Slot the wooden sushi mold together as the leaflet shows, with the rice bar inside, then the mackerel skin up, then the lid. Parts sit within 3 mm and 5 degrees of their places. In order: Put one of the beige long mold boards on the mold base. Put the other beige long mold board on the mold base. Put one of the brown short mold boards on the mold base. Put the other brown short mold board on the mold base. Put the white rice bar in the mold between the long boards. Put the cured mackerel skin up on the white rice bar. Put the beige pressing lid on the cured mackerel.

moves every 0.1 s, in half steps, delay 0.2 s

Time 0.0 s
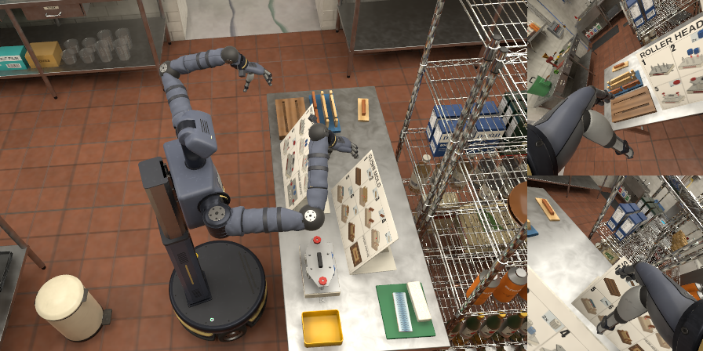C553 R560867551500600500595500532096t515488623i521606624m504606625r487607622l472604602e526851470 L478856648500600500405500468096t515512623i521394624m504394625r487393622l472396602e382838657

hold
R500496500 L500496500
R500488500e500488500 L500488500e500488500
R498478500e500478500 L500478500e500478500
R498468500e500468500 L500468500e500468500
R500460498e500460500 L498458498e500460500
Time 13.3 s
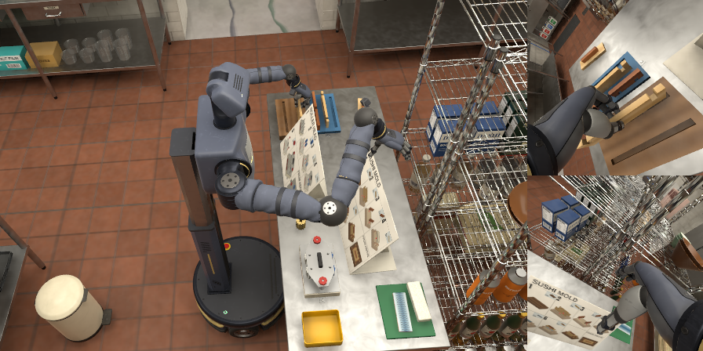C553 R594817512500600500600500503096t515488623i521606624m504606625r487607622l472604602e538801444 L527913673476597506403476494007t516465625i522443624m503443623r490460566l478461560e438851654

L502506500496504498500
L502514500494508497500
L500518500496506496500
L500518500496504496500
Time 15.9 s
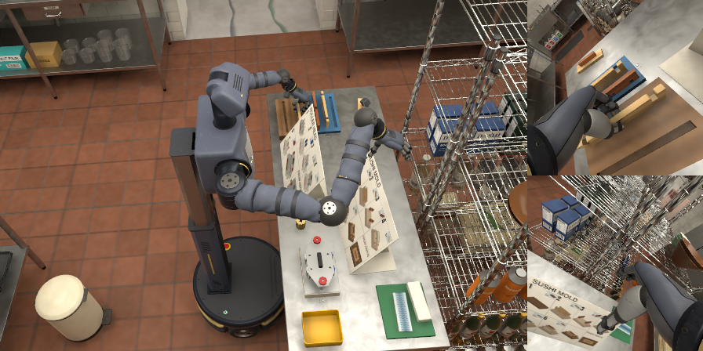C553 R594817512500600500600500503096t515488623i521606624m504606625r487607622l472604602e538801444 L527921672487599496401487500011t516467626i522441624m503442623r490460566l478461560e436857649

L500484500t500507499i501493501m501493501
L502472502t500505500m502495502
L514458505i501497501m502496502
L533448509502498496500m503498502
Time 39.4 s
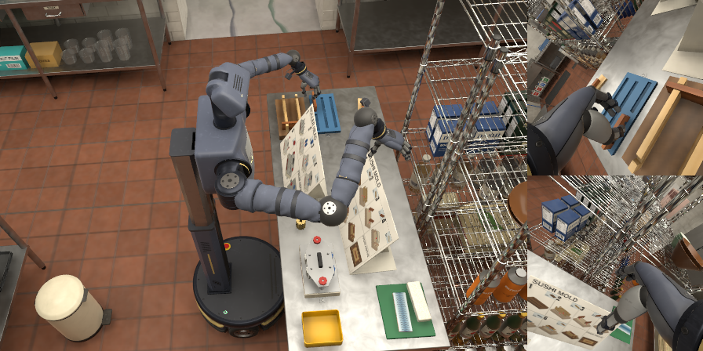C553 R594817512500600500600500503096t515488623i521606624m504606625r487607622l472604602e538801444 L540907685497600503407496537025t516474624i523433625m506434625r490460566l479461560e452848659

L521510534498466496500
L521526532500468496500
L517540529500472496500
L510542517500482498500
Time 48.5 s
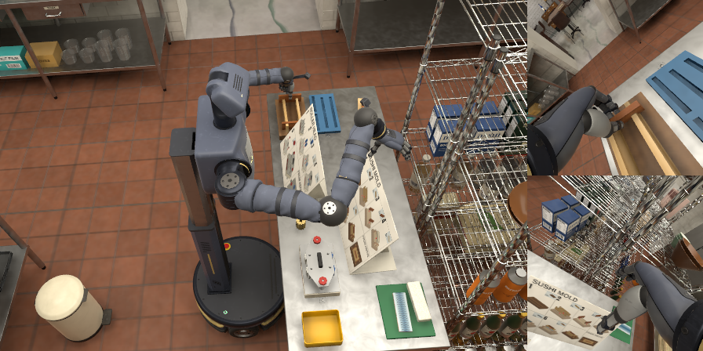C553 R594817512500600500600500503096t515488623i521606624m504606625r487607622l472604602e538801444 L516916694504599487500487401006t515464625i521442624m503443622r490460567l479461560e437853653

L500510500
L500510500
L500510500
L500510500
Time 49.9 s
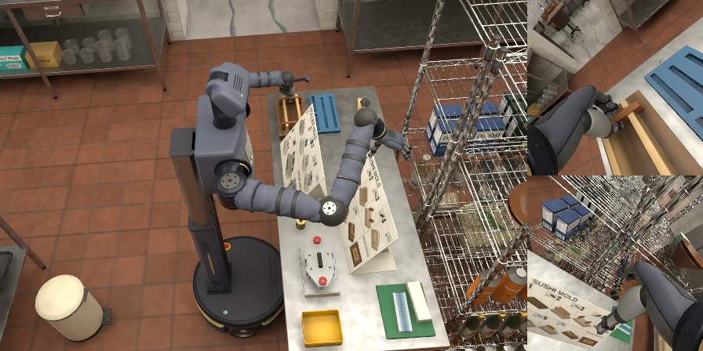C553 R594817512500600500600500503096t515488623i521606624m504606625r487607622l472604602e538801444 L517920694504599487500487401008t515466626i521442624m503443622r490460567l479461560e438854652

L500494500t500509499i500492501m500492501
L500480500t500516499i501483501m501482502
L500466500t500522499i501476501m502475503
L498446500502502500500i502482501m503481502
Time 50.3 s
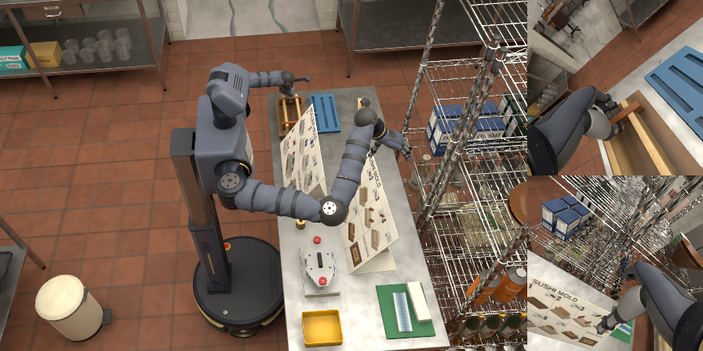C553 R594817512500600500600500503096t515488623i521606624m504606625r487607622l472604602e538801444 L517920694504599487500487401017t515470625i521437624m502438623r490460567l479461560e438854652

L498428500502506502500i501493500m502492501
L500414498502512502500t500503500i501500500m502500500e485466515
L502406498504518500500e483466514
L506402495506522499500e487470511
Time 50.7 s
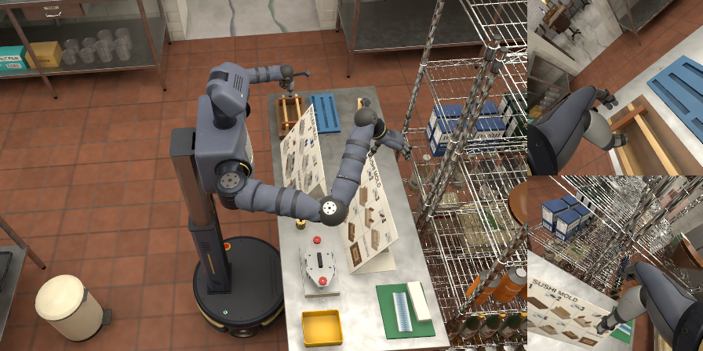C553 R594817512500600500600500503096t515488623i521606624m504606625r487607622l472604602e538801444 L516909694503599488498488401061t515490624i523414626m505414625r490460567l479461560e436850654

L511402491506522501500
L523406484504522502500
L534412477504522502500
L545422470506522499500
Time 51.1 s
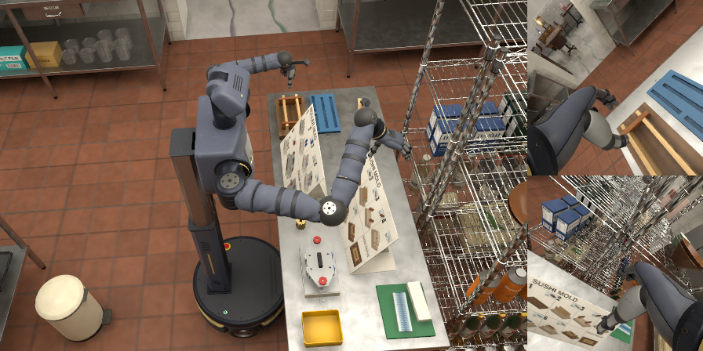C553 R594817512500600500600500503096t515488623i521606624m504606625r487607622l472604602e538801444 L518885693501600492481492402061t515491624i523416626m506416625r490460567l479461560e434842657

L557430463506524499500e536458525
L564442456506522501500
L568452452506520501500
L564462456504518500500
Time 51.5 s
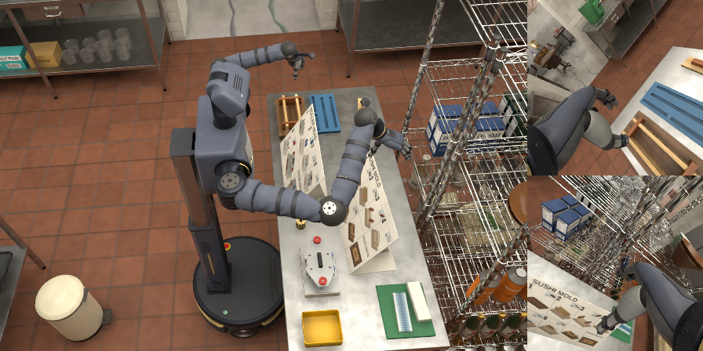C553 R594817512500600500600500503096t515488623i521606624m504606625r487607622l472604602e538801444 L527870687500600496466496406061t515491624i523416626m506416625r490460567l479461560e439837661

L557468463502516500500
L540478472502510498500
L526484482502506498500
L513492491
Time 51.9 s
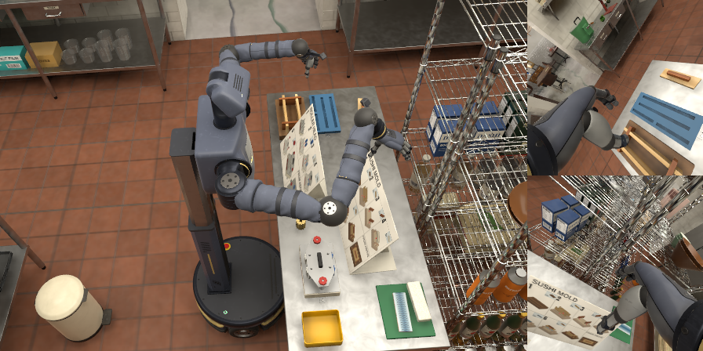C553 R594817512500600500600500503096t515488623i521606624m504606625r487607622l472604602e538801444 L542861677499600500453499412061t515491624i523416626m506416625r490460567l479461560e451823667

L502498498500502500500
L498500500
hold
L500500500
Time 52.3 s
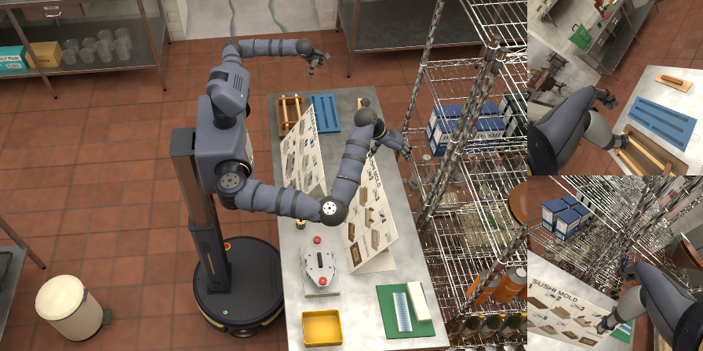C553 R594817512500600500600500503096t515488623i521606624m504606625r487607622l472604602e538801444 L545859675499600500451500413061t515491624i523416626m506416625r490460567l479461560e453821667

B500500497
B500500492
B500500486
B500500480
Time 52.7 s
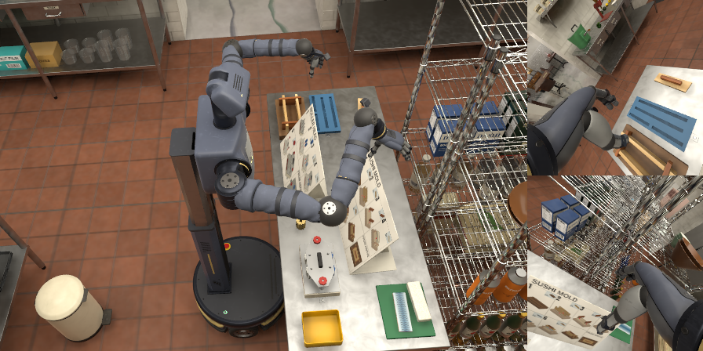C553 R594817511500600500600500502096t515488623i521606624m504606625r487607622l472604602e537801443 L546859674500600500450500414061t515491624i523416626m506416625r490460567l479461560e454821667

R500500496 L502498496 B500500474
B500500469
B500500464
R500500498 B500500458
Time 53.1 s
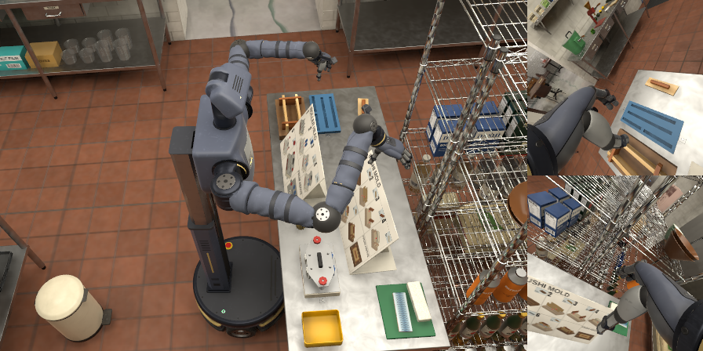C553 R592817501500600500600500496096t515488623i521606624m504606625r487607622l472604602e533801438 L555859667500600500445500417061t515491624i523416626m506416625r490460567l479461560e461821666

R500500498 L500500500 B500500453
B499500449
L501500498 B499500445
B500500440
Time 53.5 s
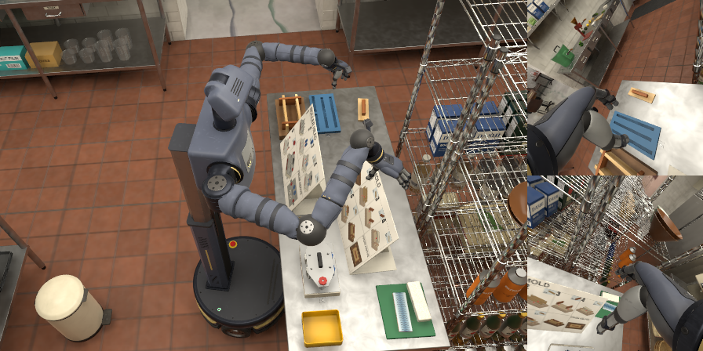C553 R587817478500600500598500481096t515488623i521606624m504606625r487607622l472604602e517801424 L575859649500600500433500426061t515491624i523416626m506416625r490460567l479461560e484820661

B500500435
R500500496 B499500432
B499500429
B499500426
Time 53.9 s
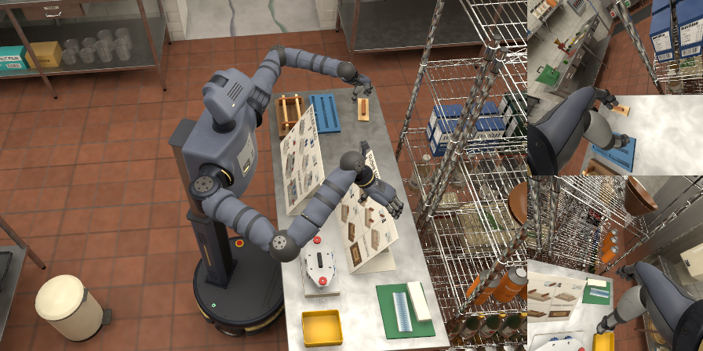C553 R577817455500600500594500465096t515488623i521606624m504606625r487607622l472604602e501801415 L594859624500600501421500438061t515491624i523416626m506416625r490460567l479461560e502820654

L499498498 B499500423
L499498498 B499500421
B500500419
B500500417
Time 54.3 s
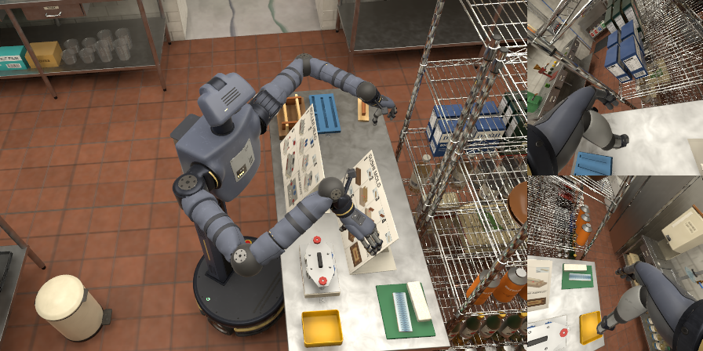C553 R553817423500600500581500442096t515488623i521606624m504606625r487607622l472604602e467801403 L613859582500600501408500461061t515491624i523416626m506416625r490460567l479461560e535820632

B499500416
R497500500 B499500415
B499500414
B499500414
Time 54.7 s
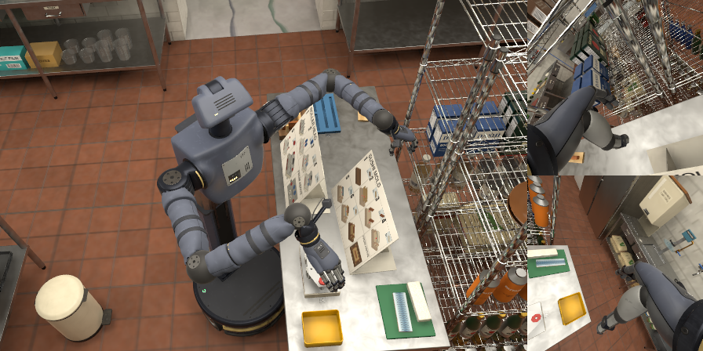C553 R523817398500600500564500423096t515488623i521606624m504606625r487607622l472604602e434801400 L621859537500600501401500485061t515491624i523416626m506416625r490460567l479461560e558820605

B499499414
B500499415
B500499416
B499499418
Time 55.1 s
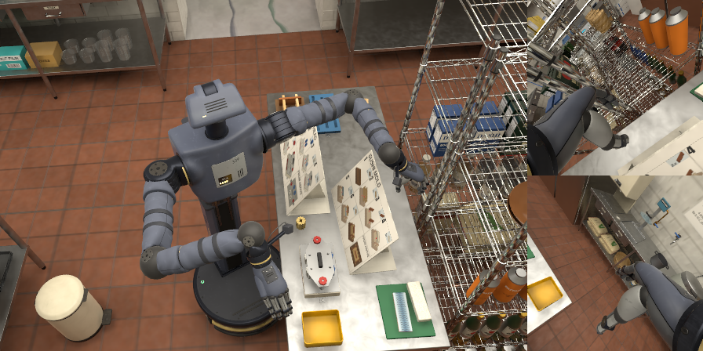C553 R490817383500600500545500411096t515488623i521606624m504606625r487607622l472604602e409801404 L618859496500600501400500508061t515491624i523416626m506416625r490460567l479461560e571820580

B499499420
B499499422
B499499425
B499499428
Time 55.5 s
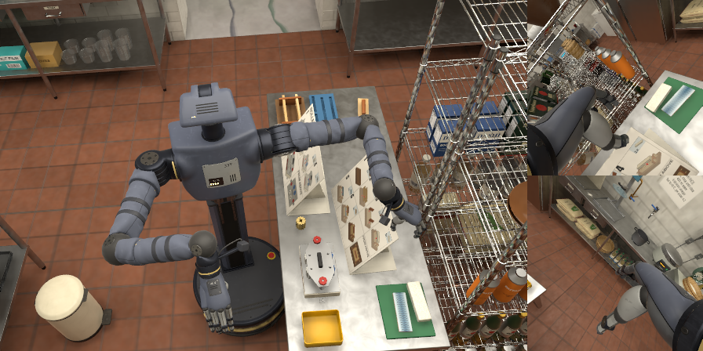C553 R449817375500600500519500402096t515488623i521606624m504606625r487607622l472604602e373801420 L603859449500600501406500535061t515491624i523416626m506416625r490460567l479461560e581820538

B499499431
B499499435
L500500502 B499499439
B500499443
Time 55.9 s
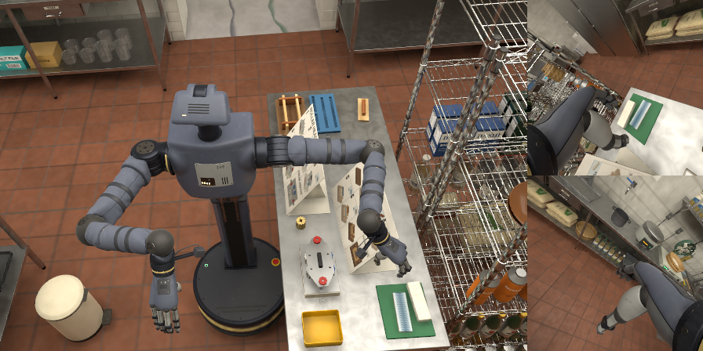C553 R420817376500600500500500400096t515488623i521606624m504606625r487607622l472604602e356801433 L585859420500600501415500552061t515491624i523416626m506416625r490460567l479461560e581820516

R502498502 B500499448
R502500500 B499499453
L502500501 B499499458
B499499462
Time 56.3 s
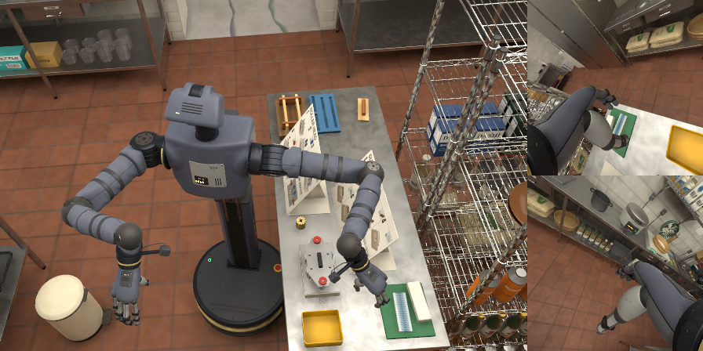C553 R395817382500600500483500401096t515488623i521606624m504606625r487607622l472604602e341801449 L565859397501600501425500566061t515491624i523416626m506416625r490460567l479461560e576820491

B499499467
B499499473
R502500499 L501500502 B500499478
B500499484
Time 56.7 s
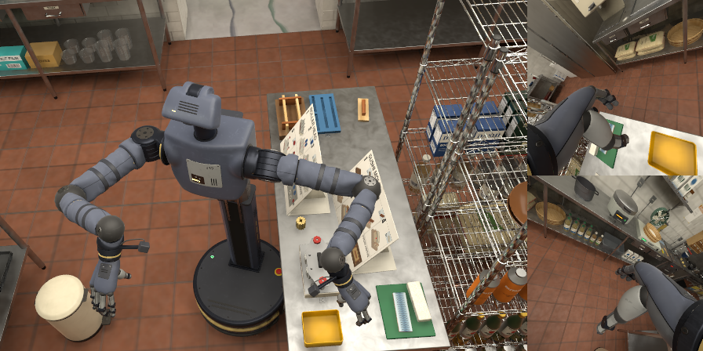C553 R378817389500600500471500404096t515488623i521606624m504606625r487607622l472604602e331801464 L549859384501600500433500574061t515491624i523416626m506416625r490460567l479461560e570820474

R504500498 L503500501 B500499491
B499499497
hold
hold
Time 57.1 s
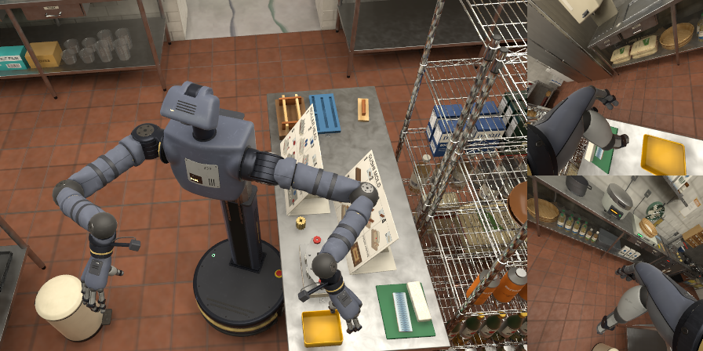C553 R374817391500600500468500405096t515488623i521606624m504606625r487607622l472604602e329801467 L544859381501600500435500576061t515491624i523416626m506416625r490460567l479461560e568821470

hold
hold
hold
hold
